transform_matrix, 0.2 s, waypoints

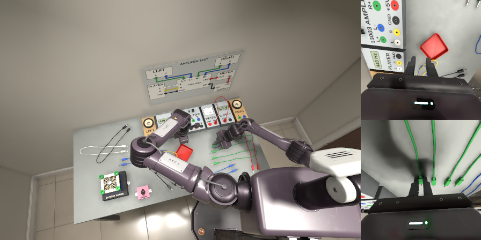R 434 143 815, -13 47 -88, -96 -27 0, 11. L 427 359 933, 4 2 -100, -96 -28 -4, 27. Base. Camera -19 360 2067, 45 1 -89, 2 -100 0
right matrix: 0.233 -0.964 -0.128 0.434 -0.844 -0.266 0.465 0.143 -0.483 0.000 -0.876 0.815; gripper: 0.011
left matrix: 0.278 -0.960 0.040 0.427 -0.960 -0.278 0.021 0.359 -0.009 -0.044 -0.999 0.933; gripper: 0.027
base: 0.000 0.000 0.000

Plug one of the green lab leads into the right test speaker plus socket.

right matrix: 0.232 -0.964 -0.130 0.432 -0.845 -0.266 0.464 0.142 -0.482 0.002 -0.876 0.816; gripper: 0.000
